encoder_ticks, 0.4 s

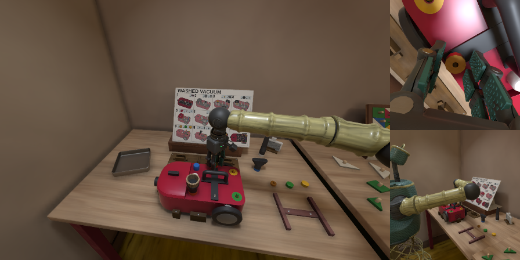R joints 103 22 86 110 -79 -87 -148, 610 95 158, 0 0 -100, -82 57 0, 38. Torso joints 590. Base. Camera 135 29 625, 81 28 -52, 33 -94 0
3216,2300,3031,3305,1151,1059,369,38,590,0,0,2048

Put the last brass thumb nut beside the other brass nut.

3231,2298,3012,3305,1159,1075,640,37,591,0,0,2048
